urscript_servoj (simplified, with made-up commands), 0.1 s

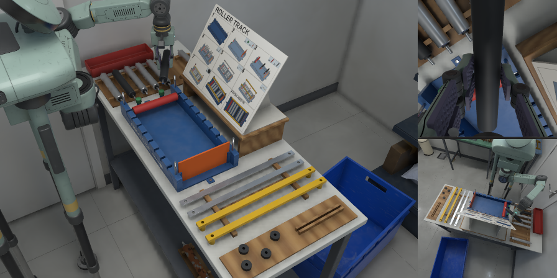R joints -83 109 74 109 67 98 91, 624 182 163, 1 1 -100, 85 -52 0, 31. Torso joints 619. Base. Camera 37 -1104 1076, 38 62 -68, 86 -52 1
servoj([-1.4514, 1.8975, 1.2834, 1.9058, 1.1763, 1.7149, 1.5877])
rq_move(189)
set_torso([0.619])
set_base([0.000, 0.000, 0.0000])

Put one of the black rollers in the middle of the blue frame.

servoj([-1.4632, 1.8880, 1.2209, 2.0528, 1.1271, 1.7187, 1.6147])
rq_move(212)
set_base([0.000, 0.000, -0.0001])
